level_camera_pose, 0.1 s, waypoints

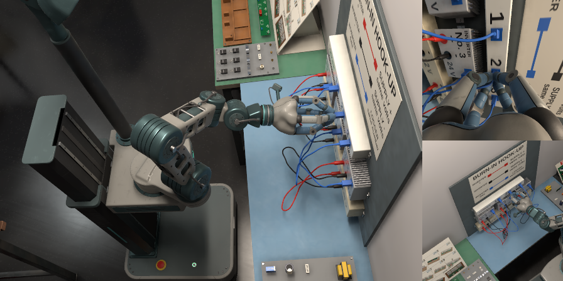R 162 1056 635, 97 22 3, 18 -69 -70, 2, tips 0 -10 160, 11 0 159, 0 11 159, -10 0 159. Base. Camera 1377, -14 87 48, 99 16 0
R541764409597522503518431430002t500500500i500500500m500500500r500500500 B500500500

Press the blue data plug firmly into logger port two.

R543764409597522503518431430000t500536472i454500458m500454458r548500457
